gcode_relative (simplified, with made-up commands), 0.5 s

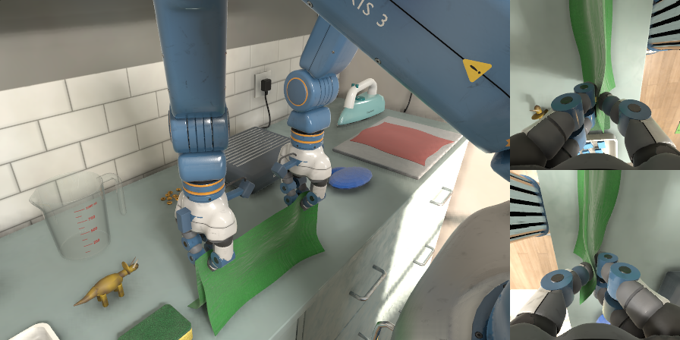R 442 -90 120, 0 1 -100, 100 -5 0, 0, tips 0 -12 116, 17 7 119, -15 5 118. L 454 141 118, 0 -1 -100, -100 6 0, 0, tips 0 13 116, 16 -6 119, -15 -6 119. Camera 107 423 508, 59 -66 -48, -74 -67 1

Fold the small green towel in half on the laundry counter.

T1 G91 G1 X-85.1 Y-8.5 Z28.2 A-0.1 B-0.4 C2.4 S0.0
T2 G91 G1 X-95.7 Y-7.3 Z28.7 A0.1 B0.2 C2.3 S0.0
